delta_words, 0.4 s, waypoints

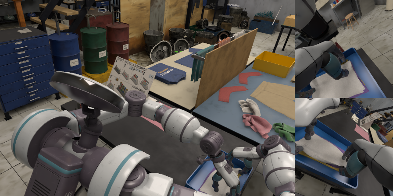R 510 890 756, 0 100 0, -76 0 65, 37, tips 21 29 153, 30 87 154, 6 87 155. L 395 892 618, 0 100 0, -76 0 65, 32, tips 21 -32 153, 30 -84 154, 6 -84 154. Base. Camera 941, 3 53 85, 100 -5 0

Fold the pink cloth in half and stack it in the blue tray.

R right 16 up 36 near 13 open 1t500500500i500501500m500500500 L right 16 up 35 near 13 open 1t500501500i500500500m500500500 B500500500
